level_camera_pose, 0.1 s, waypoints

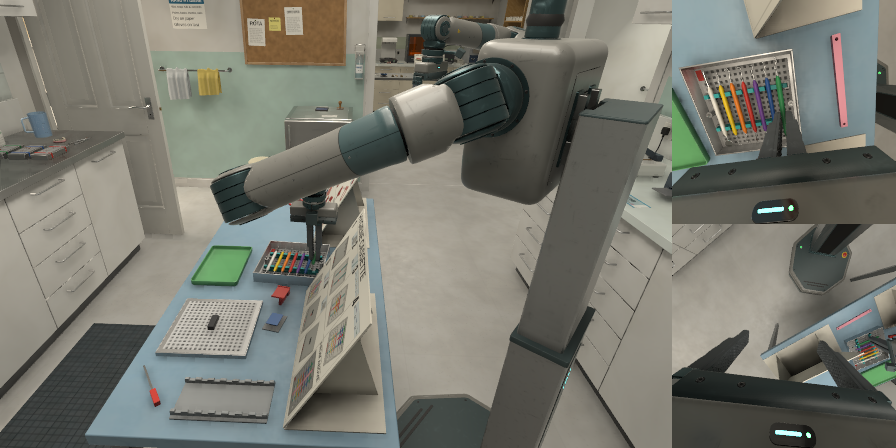R 297 277 1303, 0 100 0, -67 0 -74, 128. L -57 623 999, 0 100 0, 99 0 -12, 8. Base. Camera 682, 0 46 89, 100 -1 0
R574569576500600500433500426128 L486656500500600500599500488008 B500500500

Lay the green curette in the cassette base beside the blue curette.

R574569575500600500433500426128 L486658500500600500599500488000 B500500499
